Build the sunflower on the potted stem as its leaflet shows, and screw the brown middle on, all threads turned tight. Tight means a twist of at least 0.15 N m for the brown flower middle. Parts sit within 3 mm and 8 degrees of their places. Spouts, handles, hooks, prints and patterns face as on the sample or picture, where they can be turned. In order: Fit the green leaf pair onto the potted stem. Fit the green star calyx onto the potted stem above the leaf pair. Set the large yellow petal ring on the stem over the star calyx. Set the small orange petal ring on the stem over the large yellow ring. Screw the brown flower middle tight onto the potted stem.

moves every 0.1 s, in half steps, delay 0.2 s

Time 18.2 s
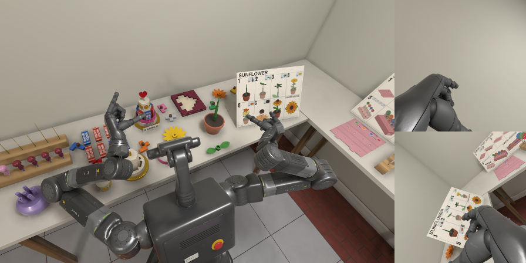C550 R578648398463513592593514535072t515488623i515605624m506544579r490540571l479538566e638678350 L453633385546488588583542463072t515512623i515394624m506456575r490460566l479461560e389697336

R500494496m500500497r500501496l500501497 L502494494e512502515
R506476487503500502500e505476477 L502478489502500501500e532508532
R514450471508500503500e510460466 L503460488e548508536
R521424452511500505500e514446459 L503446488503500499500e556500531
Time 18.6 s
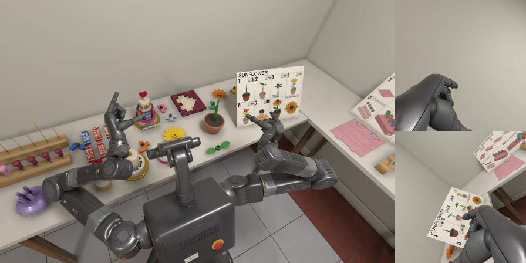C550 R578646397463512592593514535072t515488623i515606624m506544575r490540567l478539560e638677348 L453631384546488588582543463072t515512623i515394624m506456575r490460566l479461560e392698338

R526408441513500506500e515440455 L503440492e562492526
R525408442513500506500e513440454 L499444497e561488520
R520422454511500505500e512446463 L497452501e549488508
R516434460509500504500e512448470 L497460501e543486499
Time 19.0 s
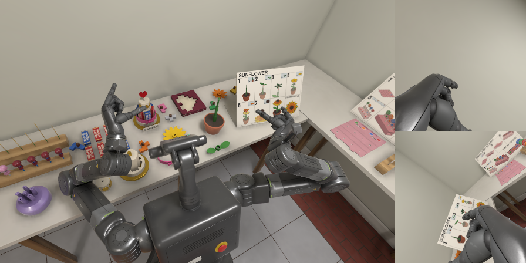C550 R583628387463503593592514536072t515488623i515606624m506544575r490541567l478539560e641667340 L454619383546487588582543463072t515512623i515394624m506456575r490460566l479461560e403697344

R515438462509500504500e513450473 L497462501e543486497
R517436459509500504500e512450470 L497460501e548484500
R516438460508500505500e511452472 L496462502e550486499
R516442465507500504500e512454474 L495466504e557490501
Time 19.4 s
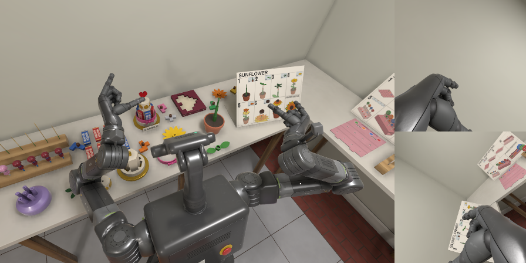C550 R587614379463496593592515537072t515488623i515606624m506544575r490541567l478539560e643657335 L454610383546487588582543463072t515512623i515394624m506456575r490460566l479461560e412695343

R510456473506500502500e511458483 L494478506498500499500e560498499
R505476484e507472493 L493492507e562508504
R500494493502500501500 L496504507498498499500e542508508
Le520500510
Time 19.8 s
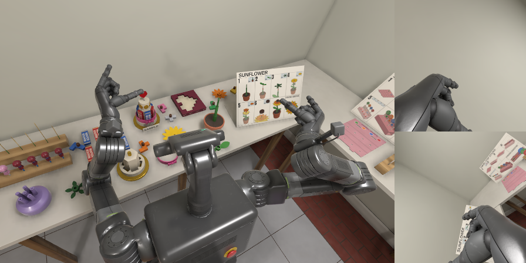C550 R589605374463491593591515538072t515488623i515606624m506544575r490541567l478539560e646650332 L454605384546488588582543463072t515512623i515394624m506456575r490460566l479461560e423696342

R497500501
hold
hold
Le487488499
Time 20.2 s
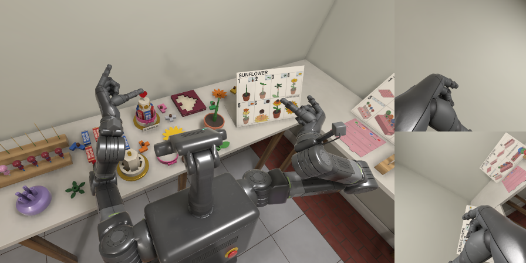C550 R589605374463491593591515538072t515488623i515606624m506544575r490541567l478539560e646649332 L453605385545488588583542463072t515512623i515394624m506456575r490460566l479461560e426697343

Le453474481
Le421460461
Le408448450
Le412442445
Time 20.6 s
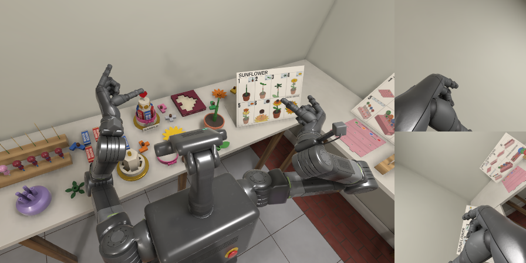C550 R589605374463491593591515538072t515488623i515606624m506544575r490541567l478539560e646649332 L454605385545488588583543463072t515512623i515394624m506456575r490460566l479461560e418694339

Le418436442
Le426430441
Le435428439
Le442426439
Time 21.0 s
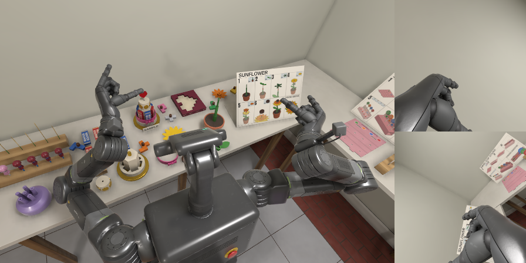C550 R589605374463491593591515538072t515488623i515606624m506544575r490541567l478539560e646650332 L453605385545488588583542463072t515512623i515394624m506456575r490460566l479461560e402683328

Le451424440
Le460422441
L498500499e468424443
Le476428449
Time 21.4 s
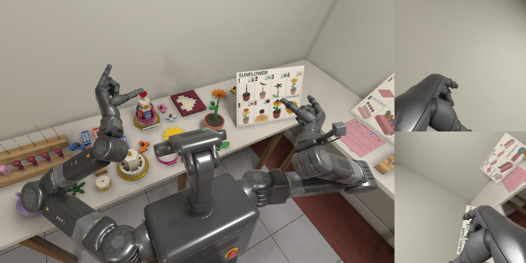C550 R589605374463491593591515538072t515488623i515606624m506544575r490541567l478539560e646650332 L453605385545488588583542463072t515512623i515394624m506456575r490460566l479461560e391669315

L498502499
hold
hold
hold
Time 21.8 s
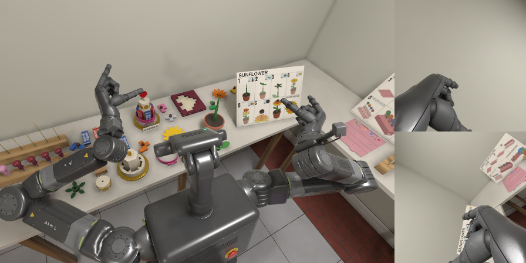C550 R589605374463491593591515538072t515488623i515606624m506544575r490541567l478539560e646650332 L453605385545488588583542463072t515512623i515394624m506456575r490460566l479461560e388661309

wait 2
B502496495
B506487483
B511476468
B515465454
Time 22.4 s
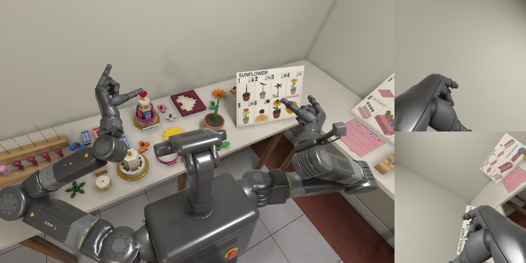C550 R592604373465491593592515536072t515488623i515606624m506544575r490541567l478539560e648649331 L456605387547487587582542462072t515512623i515394624m506456575r490460566l479461560e390661314

B518456443
B520450435
B522446430
B522445428
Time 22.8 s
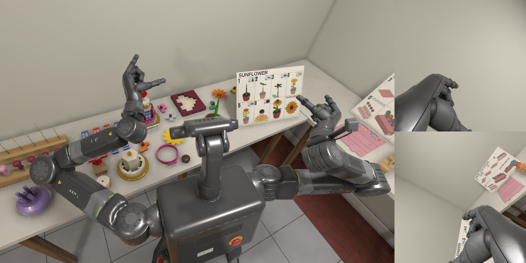C550 R612605378479492597596514522072t515488623i515606624m506544575r490541567l478539560e668652327 L479607410559488580576541450072t515512623i515394624m506456575r490460566l479461560e411659351

B521448432
R489492476 B519454439
B516462449
B512471461
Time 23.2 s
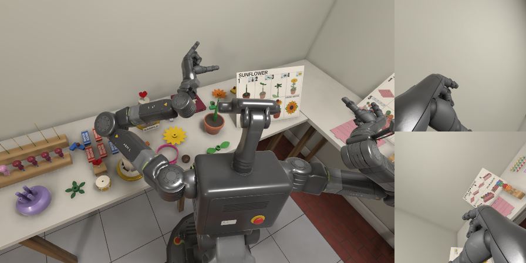C550 R654606374502491600599516500072t515488623i515606624m506544575r490541567l478539560e688651309 L533606436576489564562542434072t515512623i515394624m506456575r490460566l479461560e442659388

B508481475
hold
R492498502
hold
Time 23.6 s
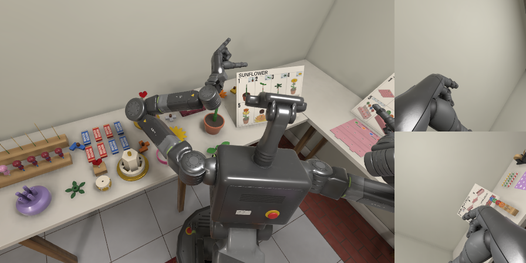C550 R667605368510491599598516492072t515488623i515606624m506544575r490541567l478539560e696650302 L551605440581488558557543429072t515512623i515394624m506456575r490460566l479461560e457659401

hold
hold
hold
hold
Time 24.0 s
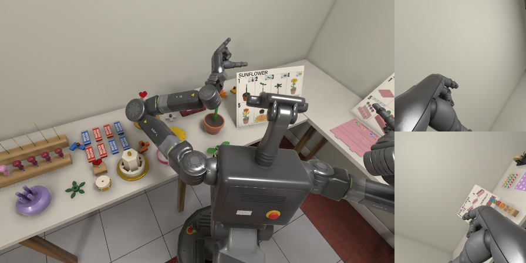C550 R664605368510491599599515492072t515488623i515606624m506544575r490541567l478539560e695650302 L548605440581488558557542430072t515512623i515394624m506456575r490460566l479461560e456659401

hold
hold
hold
hold
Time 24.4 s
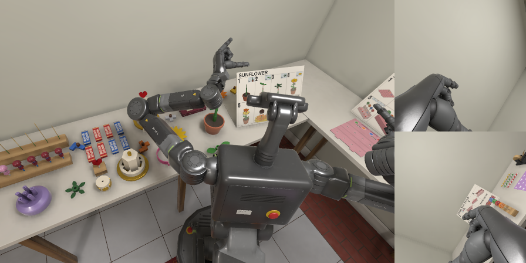C550 R666605368510491599598515492072t515488623i515606624m506544575r490541567l478539560e695650302 L550605440581488558557542429072t515512623i515394624m506456575r490460566l479461560e457659401

R493502500499496497500t500503501i500498501 L485496490496500502500t500497501i500502501
R488500504497490493500t500508502i500492502e506500513 L469486482494498506500t500492502i500508502
R479498510495482490500t500511501i500488501e507506512 L443470470490496508500t500489501i500512501
R473496516493476486500t500512500i500489500e507508514 L422460462484496511500t500488500i500511500
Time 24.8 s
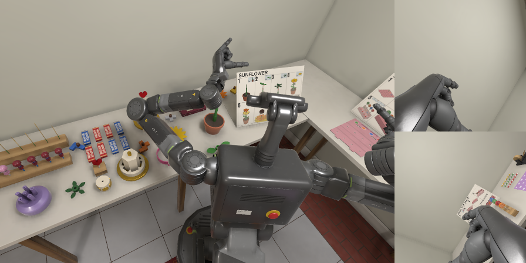C550 R665605369508491599599514493070t515489624i515604624m506544575r490541567l478539560e696651302 L548605439581490558556542429069t515511624i515396624m506456575r490460566l479461560e454657399

R469496523490472482500t500510500i500493499e513508525 L406456454480494513500t500490500i500507499
R467496526490470479500t500510500i500492500e519506541 L399458449479494515500t500489500i500508500
R465496528490468479500t500512500i500488500e522504555 L396468447477494514500t500488500i500512500
R465494528490468479500t500511500i500489500 L394476446477494514500t500489500i500511500
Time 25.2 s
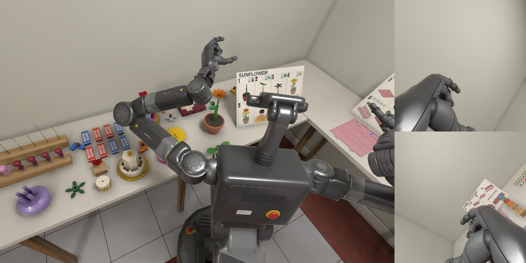C550 R658605374488498599599502512046t515505625i515588626m506544575r490541567l478539560e697654304 L530597431578505562556538426045t515494625i515412626m506456575r490460566l479461560e443651383

R465494528490468479500t500510500i500490500 L394490443477496514500t500490500i500510500
R465496528491468480500t500502500i500497500m500500499r500500499l501500499 L395502442479496515500t500497500i500503500m500500499r500500499l500500499
R467498529491468480500t500506499i500493499m500500497r500500497l501500498 L396516440479496515500t500502500i500502500
R470502531490468479500t500501500i500498500m500499500r500499500l501500500 L400526440479494515500t500498500i500502500
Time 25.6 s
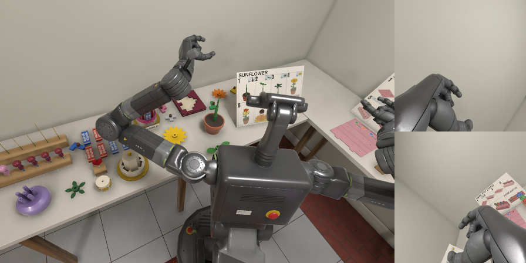C550 R652604379470507595595491531028t515517625i515576626m506544575r490541567l478539560e700655312 L512595422575519563555532423027t515483625i515424626m506456575r490460566l479461560e434652366

R474504533490468479500t500501500i500497500m500500501 L404538443480494513500t500497499i500505499
R476508534490468479500t500505499i500494499m500500499r500500499l500500499 L408548443482496512500t500498500i500501500m500500501r500500501l501500501
R478512534491468480500t500501500i500501500m500500501r500501500l499500500 L413558446484496511500t500498500i500502500
R481516533491468480500m500500501 L417564444485496509500i500499500e500542374
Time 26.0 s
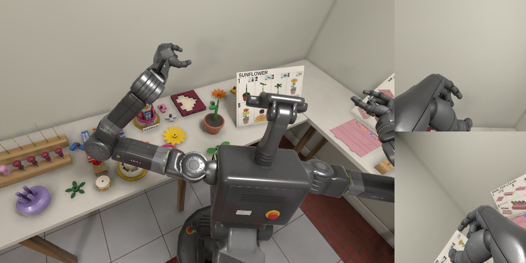C550 R646605386451519585583481552024t515519624i516573625m506543574r490540566l479539560e703657323 L493601411571535562556527421024t515481624i516427625m506456574r490460566l478461559e429659346

R485520538489468481500r500500501l500500501 L419570445485496509500e512542382
R487522539489468481500 L419574445486496510500i499499500e520544399
R483528541490468479500i499500500 L419576448485496512500
R478532545491468480500 L421576449486496510500
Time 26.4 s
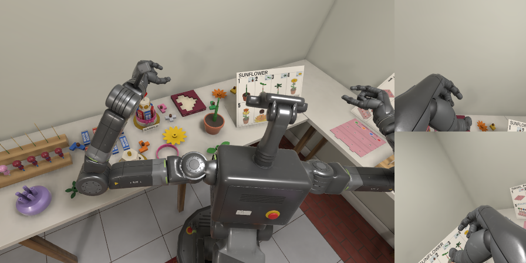C550 R642609393437532571567475570024t515520624i516574625m506543574r490540566l478539560e704662339 L477614401566545559556522420024t515480625i516426625m506456575r490460567l479461560e432669319

R471538553490470479500 L421574449485496509500
R464542555490470479500 L420574446485496509500
R455550559490470479500 L420574446485496512500
R448558566491468480500 L420574446486496510500e523528472
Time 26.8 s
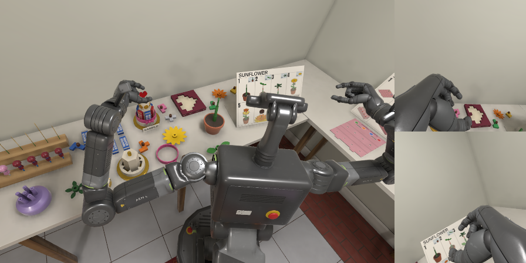C550 R637617404429548551543473586024t515520624i515574625m506543574r490540566l479539560e703666351 L460630390561556556557518420024t515480624i515426625m506456575r490460567l479461560e439679303

R441562569490470482500 L422574447486496510500
R437566569490472482500 L421576449485496509500
R433568559492474483500 L423574450484496511500
R429568552494474484500 L424574448485496509500
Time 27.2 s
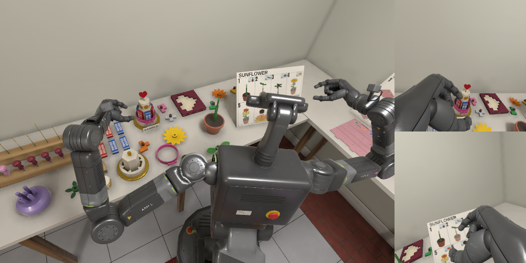C550 R627628415427559534523475594024t515520624i515574625m506543574r490540566l479539560e700670362 L447643381556564552558515420024t515480624i515426625m506456575r490460567l479461560e446687295

R424570544493476486500 L422574447486496510500
R420572536493478486500 L422574447486496510500e509508494
R415574524494480487500 L421574449486496510500e508510495
R412574515496482488500 L423574450486496510500e504504498
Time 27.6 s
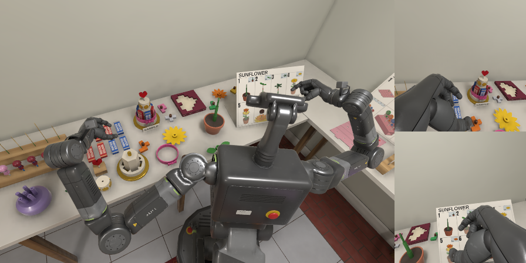C550 R613642425429569518504479598024t515520624i515574625m506543574r490540566l479539560e694675376 L431658371551572547559511420024t515480624i515426625m506456575r490460567l479461560e451691290

R410574506495484490500 L422576447485496509500e503498495
R410572504495486490500 L422576447484496511500e500500500
R412572500497486491500 L424576448485496509500e497496501
R410572499497486491500 L423576450486496510500e496496502
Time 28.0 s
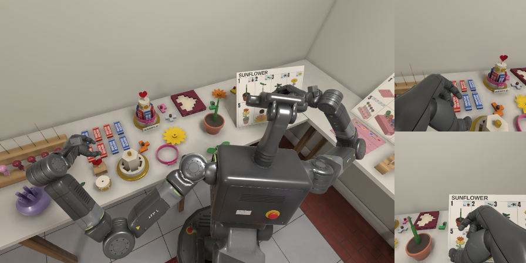C550 R596657429434575506490483598024t515520624i515574625m506543574r490540566l479539560e685680387 L416673361545579541560507420024t515480624i515426625m506456575r490460567l479461560e454693288

R410574499495484490500 L423576450486496510500e493492503
R411572497495484490500 L423574450486496510500e490494508
R412578489495484490500 L425572450486496510500
R416578479495484490500 L432566454487496509500
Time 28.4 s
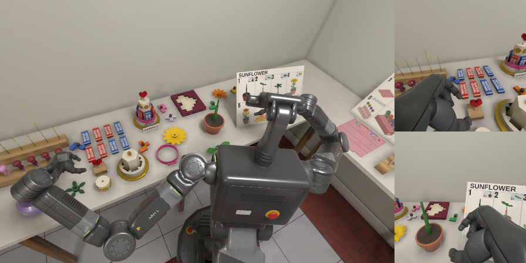C550 R579672429439579497478487597024t515520624i515574625m506543574r490540566l479539560e674687397 L401687351539586534562503421024t515480624i515426625m506456575r490460567l479461560e454693288

R424576463495484490500 L449552465490496508500
R430576450495482490500 L463536476492498505500
R436574440495482490500 L481520485
R441574433493482488500e451542506
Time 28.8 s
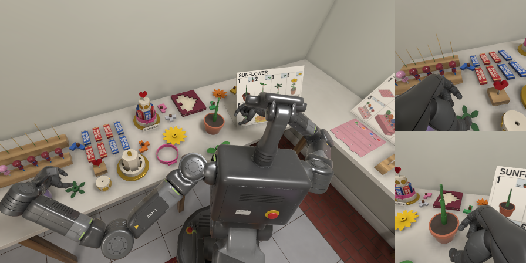C550 R562689422447584486465493593024t515520624i515574625m506543574r490540566l479539560e663693402 L389700343533590528564500423024t515480624i515426625m506456575r490460567l479461560e453692288

R449572439495484490500e458544499
R457574448497488491500
R470564466499492494500
R481546481
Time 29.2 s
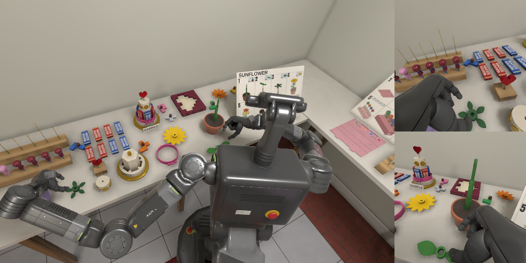C550 R553702412454586478456499590024t515520624i515574625m506543574r490540566l479539560e654701403 L388701342533591527563500423024t515480624i515426625m506456575r490460567l479461560e453691289

R494524491
R498510496
R499502497
L498502499
